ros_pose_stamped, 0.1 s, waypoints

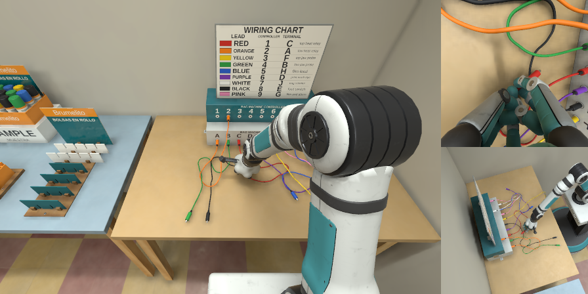R 572 93 857, 37 8 -93, 48 -87 12, 17, tips 0 25 104, 12 -5 147, 7 11 147, 4 -11 124, 23 10 79. Base. Head 0 45. Camera 23 187 1557, 71 0 -71, 0 -100 0
pose: {position: {x: 0.5719, y: 0.0927, z: 0.8572}, orientation: {x: 0.948, y: 0.257, z: 0.190, w: 0.009}}
gripper: {position: 0.0173}
thumb: {thumb_x: 0.0000, thumb_y: 0.0246, thumb_z: 0.1044}
index: {index_x: 0.0118, index_y: -0.0054, index_z: 0.1474}
middle: {middle_x: 0.0071, middle_y: 0.0114, middle_z: 0.1470}
ring: {ring_x: 0.0038, ring_y: -0.0113, ring_z: 0.1242}
little: {little_x: 0.0233, little_y: 0.0095, little_z: 0.0789}
base: {forward: 0.0000, left: 0.0000, turn_left: 0.000}
head: {pan: 0.001, tilt: 0.785}

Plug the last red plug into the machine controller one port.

pose: {position: {x: 0.5733, y: 0.0927, z: 0.8545}, orientation: {x: 0.942, y: 0.273, z: 0.194, w: 0.007}}
gripper: {position: 0.0245}
thumb: {thumb_x: 0.0000, thumb_y: 0.0277, thumb_z: 0.0976}
index: {index_x: 0.0111, index_y: -0.0033, index_z: 0.1464}
middle: {middle_x: 0.0076, middle_y: 0.0092, middle_z: 0.1467}
ring: {ring_x: 0.0126, ring_y: -0.0164, ring_z: 0.1117}
little: {little_x: 0.0211, little_y: 0.0069, little_z: 0.0917}
base: {forward: 0.0001, left: 0.0000, turn_left: 0.000}
head: {pan: -0.007, tilt: 0.791}
